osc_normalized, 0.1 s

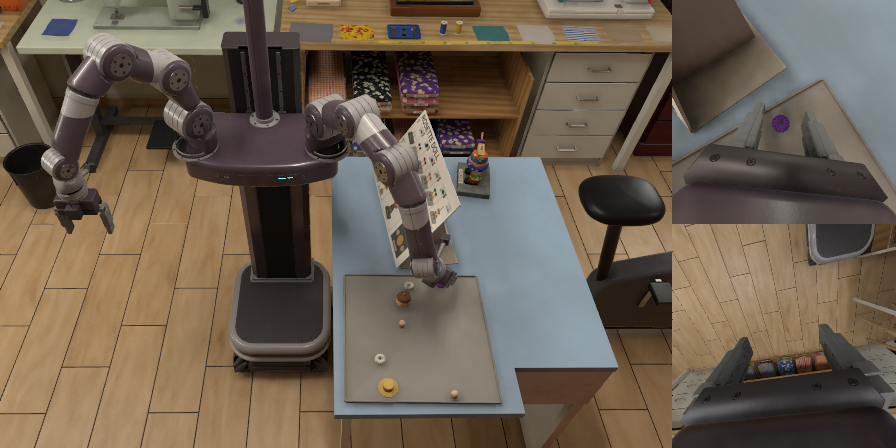R 323 -432 248, 0 0 -100, 0 100 0, 94. L 333 524 55, -46 40 -79, 65 76 0, 53. Base. Camera 1305 183 1374, -66 2 -75, 1 100 1

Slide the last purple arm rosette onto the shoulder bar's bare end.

[0.000, 0.000, 0.000, 0.000, 0.000, 0.000, -1.00, -0.002, 0.003, -0.011, -0.020, -0.023, 0.000, -0.06, 0.000, 0.000, 0.000]
